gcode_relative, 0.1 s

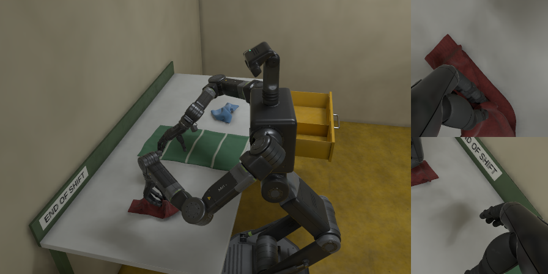R 447 -114 931, 9 3 -100, 95 30 9, 96, tips 15 -12 123, 21 106 124, 4 106 125, -12 106 122, -28 104 102. L 449 130 841, -60 8 -80, -79 11 61, 4, tips 12 -35 125, 20 -52 126, 4 -55 126, -13 -48 122, -27 -49 110. Base. Camera 101 1240 1932, 11 -82 -56, -99 -10 -5

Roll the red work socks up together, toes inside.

T2 G91 G1 X0.1 Y-0.4 Z0.1 A-0.2 B0.2 C-0.1 S0.0
